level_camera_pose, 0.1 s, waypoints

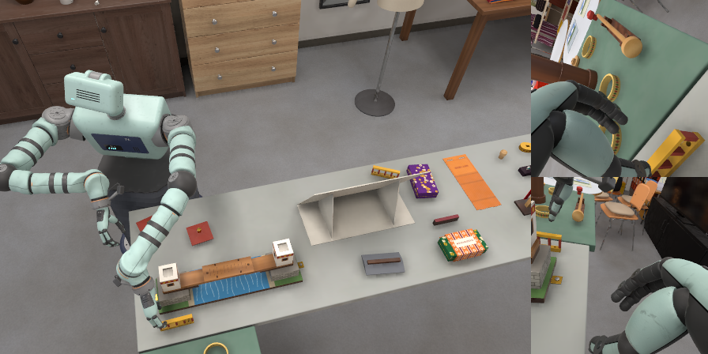R -495 1307 799, 47 87 -16, -24 -5 -97, 40, tips 13 14 104, 17 66 105, 3 66 105. L -321 1337 535, 26 96 9, -29 -1 96, 42, tips 13 -12 104, 18 -66 105, 3 -66 105. Base. Camera 1445, 0 78 63, 100 0 0
R376827450547587484476495403040t500500500i500500500m500500500 L420834384526596509471499596042t500500500i500500500m500500500 B500500500

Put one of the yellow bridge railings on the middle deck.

R376827450547587484475496403042t500498500m500501500 L419842384529595508473500596042
